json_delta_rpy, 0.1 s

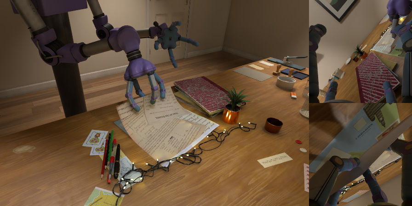R 643 -273 75, 43 -23 -87, 78 -41 48, 8, tips 0 -15 179, 73 0 179, 0 13 178, -72 0 179. L 677 65 223, 53 -85 -7, -85 -53 -2, 195, tips 0 110 179, 110 0 179, 0 -110 179, -110 0 179. Camera 864 -955 505, -24 82 -52, 96 29 2

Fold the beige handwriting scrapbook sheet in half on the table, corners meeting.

{"right": {"position": {"x": 1.3, "y": -0.4, "z": 1.7}, "grip": 0.00, "middle": {"middle_x": 0.0, "middle_y": -2.9, "middle_z": -0.5}}}
